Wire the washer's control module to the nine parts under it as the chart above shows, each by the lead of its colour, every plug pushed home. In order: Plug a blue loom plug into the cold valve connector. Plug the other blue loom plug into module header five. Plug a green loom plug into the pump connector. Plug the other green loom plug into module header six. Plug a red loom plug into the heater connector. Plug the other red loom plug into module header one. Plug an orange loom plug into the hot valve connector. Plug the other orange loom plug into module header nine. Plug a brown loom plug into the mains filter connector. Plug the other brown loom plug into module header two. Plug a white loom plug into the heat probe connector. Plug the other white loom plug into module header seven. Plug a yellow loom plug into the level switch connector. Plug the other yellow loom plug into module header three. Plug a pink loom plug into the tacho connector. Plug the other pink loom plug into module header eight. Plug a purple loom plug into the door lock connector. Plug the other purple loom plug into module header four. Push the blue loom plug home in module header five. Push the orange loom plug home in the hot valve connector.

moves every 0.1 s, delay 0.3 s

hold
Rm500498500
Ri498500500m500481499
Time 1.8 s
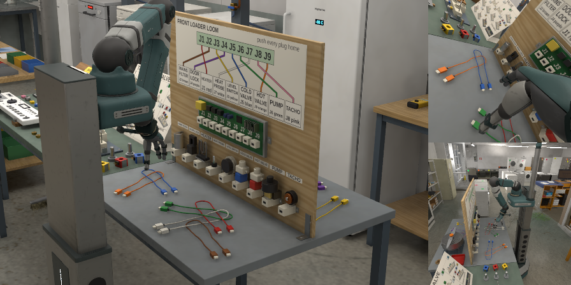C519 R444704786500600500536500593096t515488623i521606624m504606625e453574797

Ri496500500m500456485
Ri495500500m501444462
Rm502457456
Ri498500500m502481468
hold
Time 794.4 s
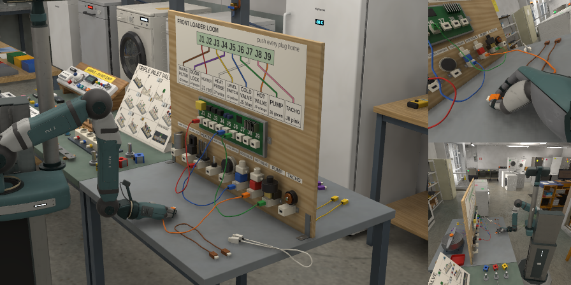C519 R458744770549539578585500447006t517533624i515562625m507544566e405638742

R510458479501505500500t501516494i503483494m500500497
R517459465501508500500m500501498
R520461455501511500500
R519463451501511500500
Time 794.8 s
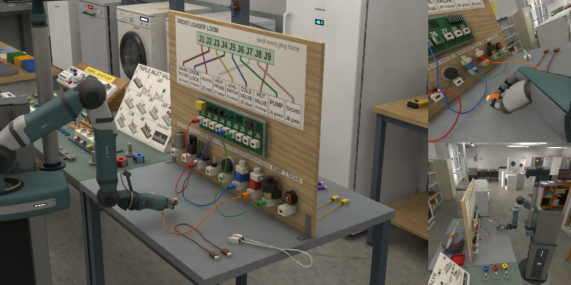C519 R460733767551539577583500445004t518534624i516562625m507544565e401629740

R517464448501512500500
R516465447502512500500
R514464446502512500500
R512465446501512500500
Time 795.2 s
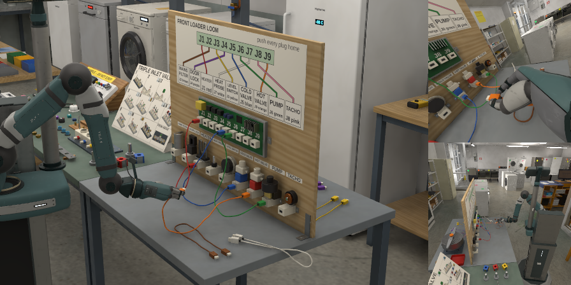C519 R468718750561538570575501434004t518534624i516561625m507545563e393615728

R509465445501512500500
R507465445501512500500
R504465445501511500500
R502465444501511500500
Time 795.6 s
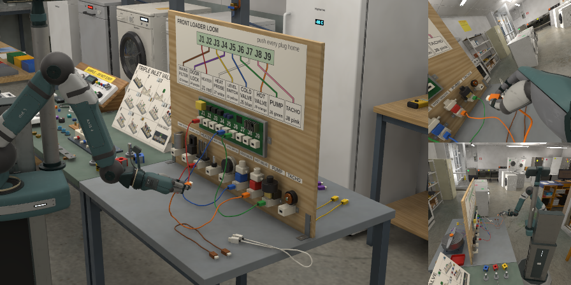C519 R474700724573536558561503421004t518534624i516561625m507545563e383604718

R500469450501510500500
R499476460501508499500
R499485474500505499500
R500493488500503500500
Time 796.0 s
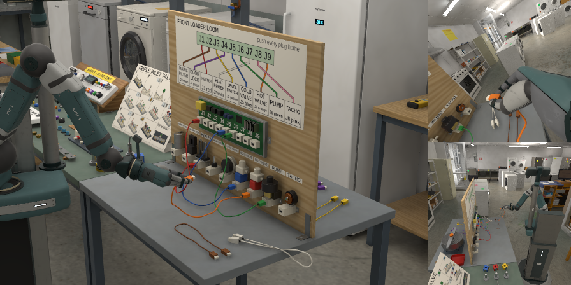C519 R476685701582535546547505412004t518534624i516561625m507545563e370597711

hold
R499500499
hold
hold
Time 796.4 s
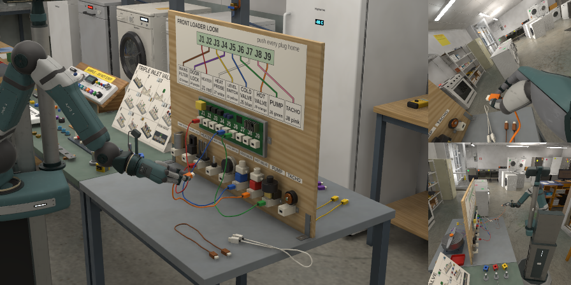C519 R476680692585535541541506409004t518534624i516561625m507545563e365594709

R500500500 B499500500
B493500501
B483500502
B472500504
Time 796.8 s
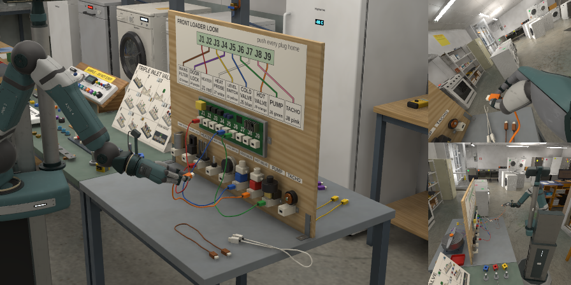C519 R475680691585535540541506409004t518534624i516561625m507545563e365594709

B461500507
B452500508
B445499509
B439499510
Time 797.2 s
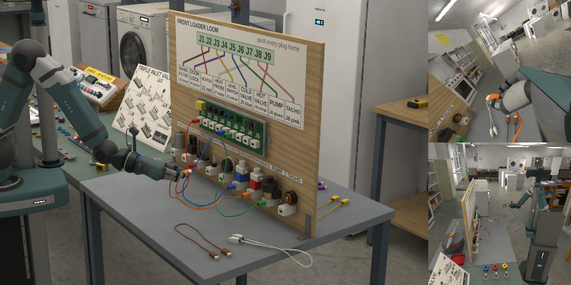C519 R473680698584535541542506409004t518534624i516561625m507545563e363594716

B435499509
B435499508
B435499508
R500500499500500500500 B438500508
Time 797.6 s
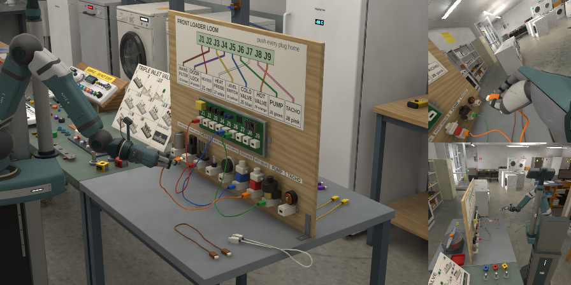C519 R466680724583535543544506410004t518534624i516561625m507545563e355594738

B442500507
B450500508
B458500507
B467500505
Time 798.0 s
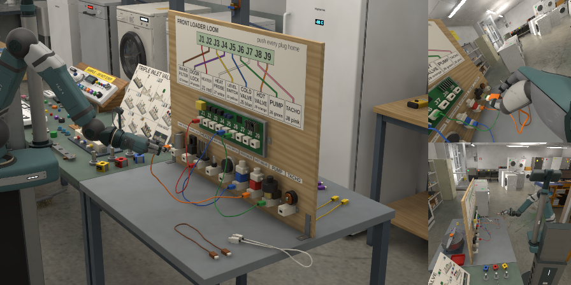C519 R454680757582535545546505412004t518534624i516561625m507545563e344594765

B477500504
B489500502
Rt500516495m500500499 B498500507
B501500521
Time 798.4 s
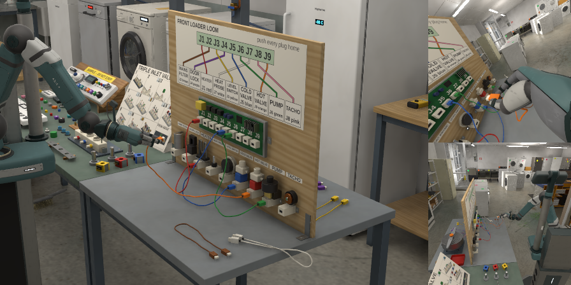C519 R448680776581535547548505412004t518534624i516561625m507545563e337594783

R500500501 B501500540
B500500554
R500500502 B500500558
R500500500 B500500554
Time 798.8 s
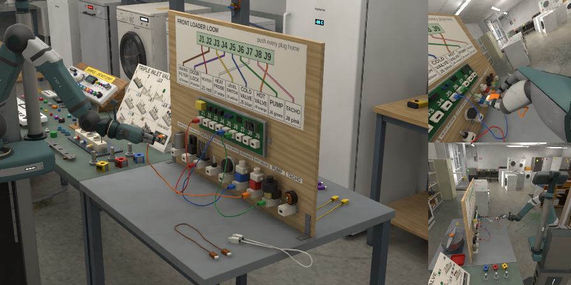C519 R449680783579535550552506415004t518534624i516561625m507545563e336594787

B500500541
B500500523
R500500499
R500500498
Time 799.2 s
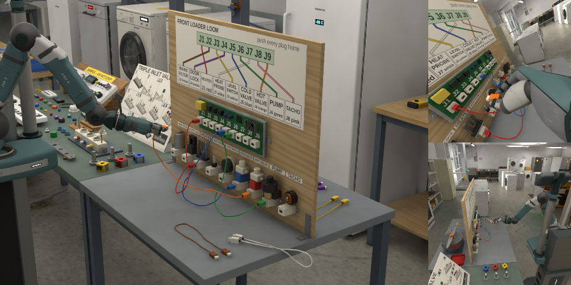C519 R450680810570535563565506425004t518534624i516561625m507545563e339594794

hold
hold
hold
hold
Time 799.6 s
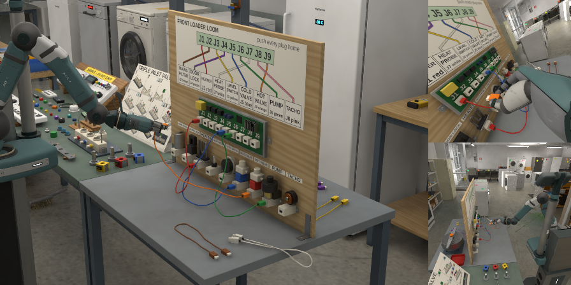C519 R450680813568535564567506426004t518534624i516561625m507545563e339594796

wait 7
R502500498
R511499491499502500500
R522499482499503500500t500515495
R533499471498505499500
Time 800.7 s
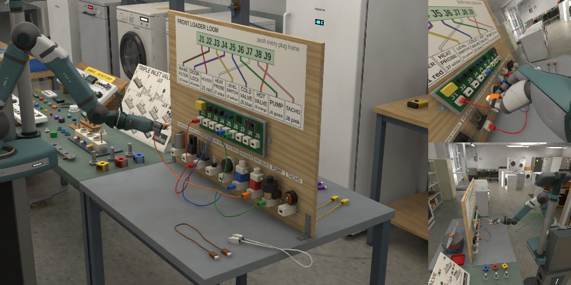C519 R450680813568535564567505426004t518534624i516561625m507545563e339594796

R541498461498507499500i502485495
R543497455498508499500
R542497451497508499500t500514495
R540497449497508500500
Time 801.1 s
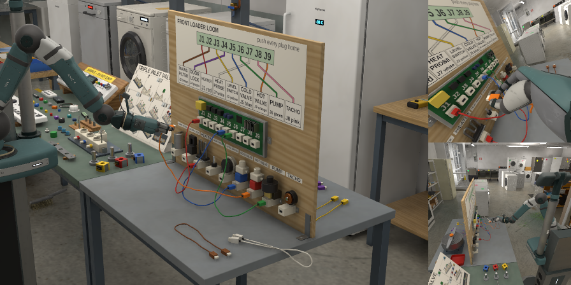C519 R456680808570535562564504424004t518534624i516561625m507545563e344597794

R538497447497508500500
R535498445497507499500
R533498444497507499500
R532498443498507500500
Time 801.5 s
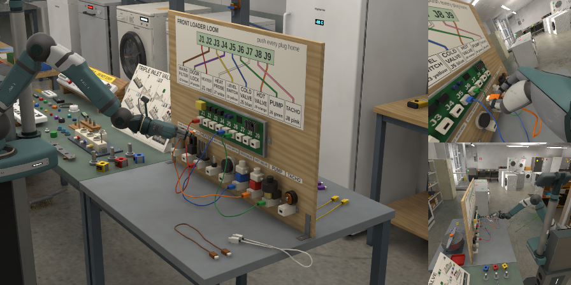C519 R477679786577537551555501417004t518534624i515561625m507545562e354603789

R533500447498506500500
R540507470498503499500
R548514497499499499500
R549514516499496500500
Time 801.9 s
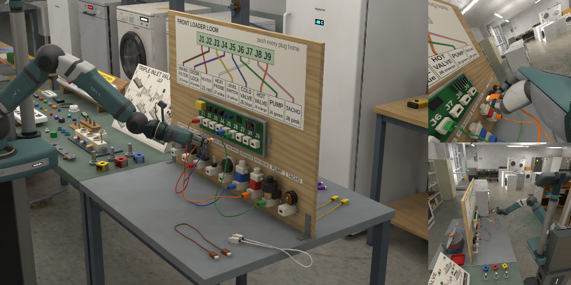C519 R492678763582539542546497411004t518534624i515561625m507545562e363612781

R543510524499496500500
R531504521500497499500
R519501513500498499500
R509499507
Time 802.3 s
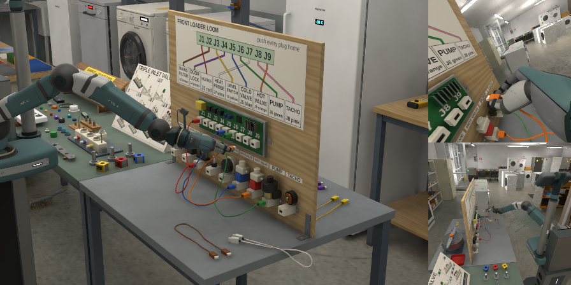C519 R511683759582540541547495412004t518534624i515561625m507545562e376628778

hold
hold
hold
hold
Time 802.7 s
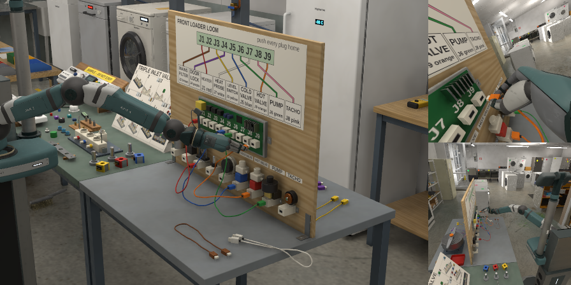C519 R521684765580539545550495414004t518534624i515561625m507545562e381638780

hold
hold
hold
hold
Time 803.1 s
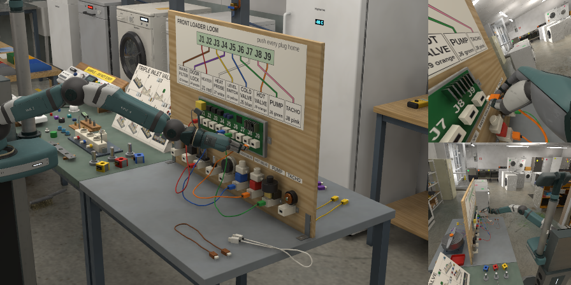C519 R521684765581539545550495414004t518534624i515561625m507545562e381638780

hold
hold
hold
hold
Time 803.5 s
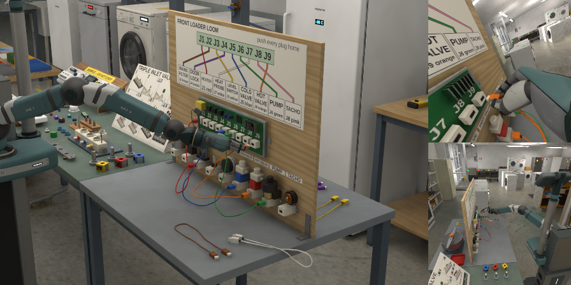C519 R521684765581539545550495414004t518534624i515561625m507545562e381638780

hold
R502500502500500500500
R504499503500499499500
R506499504
R506500504
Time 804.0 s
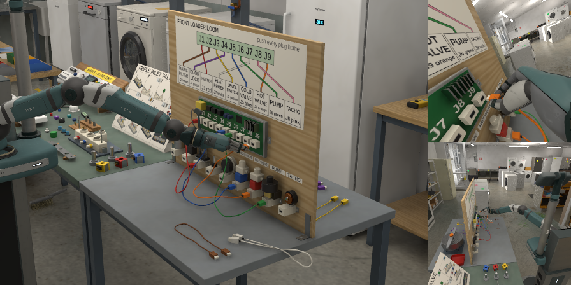C519 R521684765581539545550495414004t518534624i515561625m507545562e381638780

R506500504500499500500
R505500504
R503498503502500496500
R501498503505501491500
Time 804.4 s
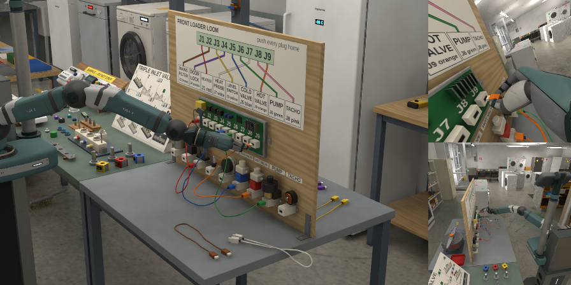C519 R523683767580539545551494414004t518534624i515561625m507545562e383641781

R501500503506501489500
R501501502507501489500
R501501502507501489500
R502500502506500489500
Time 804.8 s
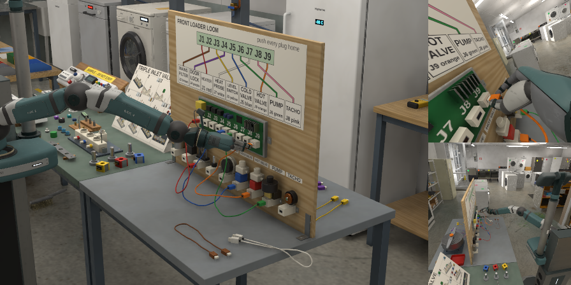C519 R525683768583532546550494414004t517534624i515561625m507545562e383643781

R501500502504500493500t501515496
hold
R501499501500500499500
hold
